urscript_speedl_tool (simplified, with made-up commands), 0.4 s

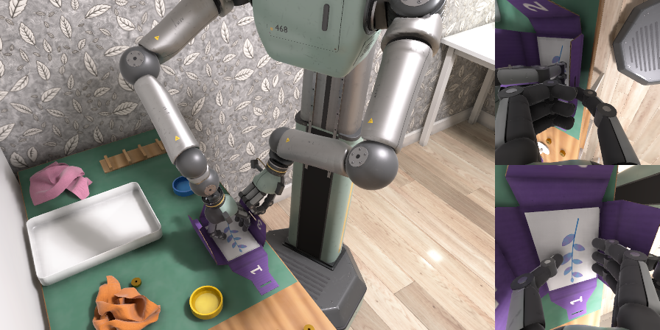R -66 914 803, 25 96 15, 82 -30 49, 45, tips 0 -32 144, 23 31 146, 0 31 146, -23 30 146. L 9 878 838, -37 91 -20, 79 42 45, 0, tips 0 1 146, 23 -11 108, 0 -11 108, -23 -11 108. Base. Camera 1705, -1 64 77, 100 2 0

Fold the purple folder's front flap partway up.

right: speedl(in_tool([0.001, 0.001, -0.002, 0.00, 0.00, 0.00]), a=5)
right: rq_move(146)
right: set_thumb([0.000, 0.000, 0.000])
right: set_index([0.000, 0.000, 0.000])
right: set_middle([0.000, 0.000, 0.000])
right: set_ring([0.000, 0.000, 0.000])
left: speedl(in_tool([0.003, -0.004, -0.073, -0.16, 0.00, 0.00]), a=5)
left: rq_move(255)
left: set_thumb([0.000, -0.003, -0.003])
left: set_index([0.000, 0.000, 0.000])
left: set_middle([0.000, 0.000, 0.000])
left: set_ring([0.000, 0.000, 0.000])
set_base([0.000, 0.000, 0.000])
